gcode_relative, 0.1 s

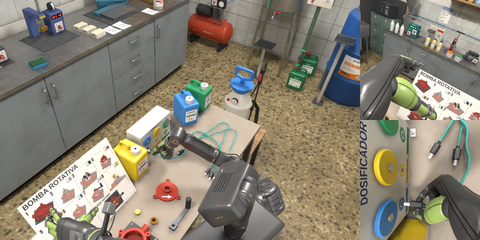R 634 -154 59, 51 64 -57, 5 -69 -72, 3, tips 13 35 124, 16 61 125, 7 45 62, -10 43 56, -22 42 51. L 336 340 405, 79 -33 -52, -48 -86 -18, 96, tips 15 12 123, 21 -106 124, 4 -106 125, -13 -107 122, -28 -104 102. Base. Camera -193 432 1180, 55 -50 -66, -64 -76 4

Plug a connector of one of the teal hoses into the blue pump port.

T1 G91 G1 X2.5 Y0.5 Z-0.1 A0.0 B0.0 C0.0 S0.0
